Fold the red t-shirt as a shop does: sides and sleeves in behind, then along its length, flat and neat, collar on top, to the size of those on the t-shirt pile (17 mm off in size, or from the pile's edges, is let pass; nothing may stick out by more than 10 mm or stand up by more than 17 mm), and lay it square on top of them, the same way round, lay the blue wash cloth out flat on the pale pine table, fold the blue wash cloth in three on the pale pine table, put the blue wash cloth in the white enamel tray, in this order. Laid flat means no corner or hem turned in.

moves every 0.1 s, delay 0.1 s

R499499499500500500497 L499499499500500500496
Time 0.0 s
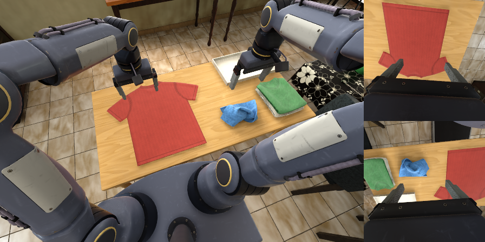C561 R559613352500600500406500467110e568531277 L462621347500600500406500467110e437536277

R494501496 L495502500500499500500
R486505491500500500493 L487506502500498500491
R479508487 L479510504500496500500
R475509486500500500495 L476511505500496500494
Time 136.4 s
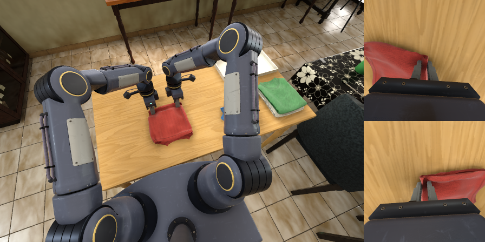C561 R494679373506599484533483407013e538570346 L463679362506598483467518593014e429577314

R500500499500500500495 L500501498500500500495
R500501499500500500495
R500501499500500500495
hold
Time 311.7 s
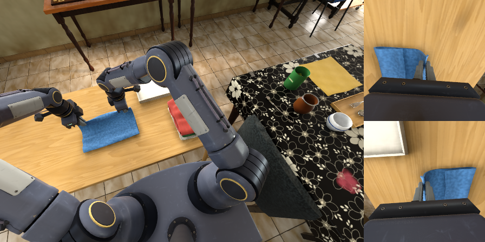C561 R430671359493599508537510407007e493570328 L384671340500599510463490592006e388563275

R504487491507500503500 L504486492507500503500
R505488491507500502500 L505487491507500503500
R504490490507500502500 L505489490507500503500
R505492490508500503500 L504492489507500503500
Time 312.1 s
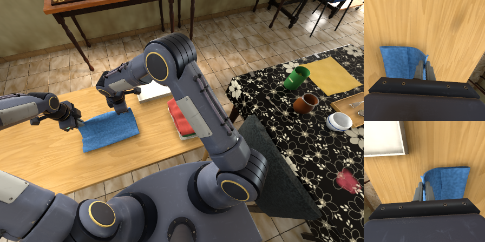C561 R431666356490598517536520409006e495561322 L385666337496598520464480591006e390556269

R505493489508500503500 L504494489507500503500
R505494488507500503500 L505494488508500503500
R505495488507500503500 L505495488508500503500
R506496487508500503500 L506496487508500503500
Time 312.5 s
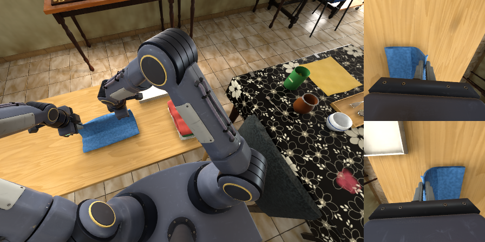C561 R433664352486595527535531412006e494555314 L387664333492595530464469588006e393550263

R506496486508500503500 L506496487507500503500
R506498486507500503500 L506497486507500504500
R506499486507500503500 L506499487507500503500
R505501488506500502500 L509503488505501501500
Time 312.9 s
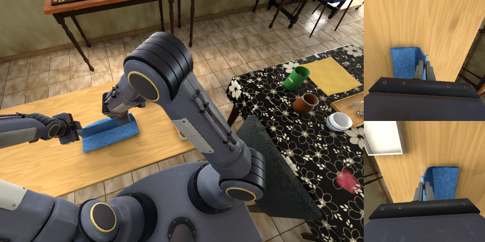C561 R435663346481591537533542415006e492550303 L389663328487591540466458584006e400544261

R504502491504500501500 L506503490504500501500
R504503493504500501500 L503502492503500502500
R505502492504500502500 L501499493504500503500
R504504488505500502500 L502503489505500503500
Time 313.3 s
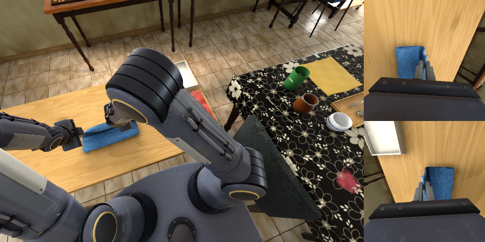C561 R437664342479587544532549419006e486549289 L391664323486588546468452581006e417540273

R505506487505500502500 L504506487506500503500
R505508488505500502500 L504508488505499503500
R505508489505500502500 L504508489504499502500
R504510490 L504509490503500502500
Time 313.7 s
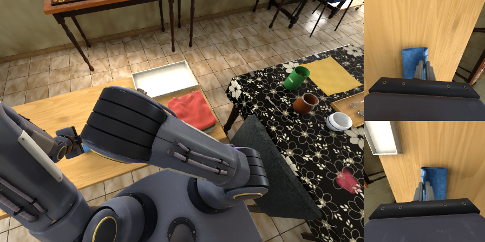C561 R438667338477584549531554422006e481552277 L392667319483584552469446578006e423542281

R504510491503500501500 L504510491503500501500
R504510493503500501500 L504510493503500501500
R503509493 L504509493
R502505496501500501500 L502505495501500501500
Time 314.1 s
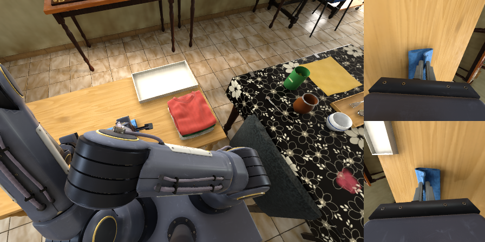C561 R439671335475581553530558425006e475559265 L393671316482581555470442576006e424547289

hold
hold
hold
R502501499 L502500499
R502502498 L502502498
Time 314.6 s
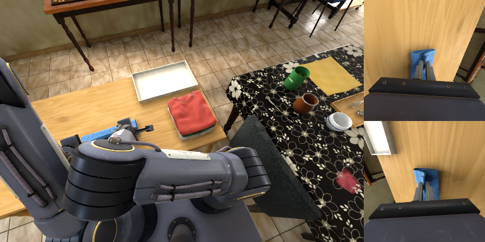C561 R439672334475581553530559425006e474561261 L393672315481581556470441575006e424549291

R502503497 L502503497
R502503497 L502503497
R502503497 L502503497
R502504497 L502503497
